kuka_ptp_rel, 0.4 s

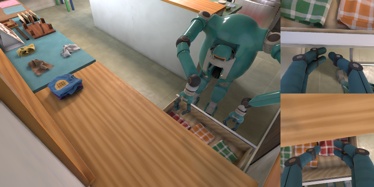R joints 92 17 -82 50 -101 73 -25, 612 -9 889, 25 -4 -97, -20 -98 -1, 29, tips 0 -24 146, 12 23 147, -12 22 147. L joints 70 65 -113 111 -159 40 8, 399 285 703, 41 -5 -91, -12 -99 0, 4, tips 0 11 146, 12 -10 146, -12 -10 146. Torso joints 488. Base. Camera 1262 208 1761, -51 -43 -74, -65 76 0

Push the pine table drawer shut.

R: PTP_REL {A1 -0.17, A2 -0.20, A3 -0.02, A4 -0.34, A5 0.05, A6 -0.07, A7 -0.18}
R: GRIP(29.5)
L: PTP_REL {A1 1.00, A2 -2.76, A3 0.26, A4 -5.24, A5 0.16, A6 -2.25, A7 0.54}
L: GRIP(5.3)
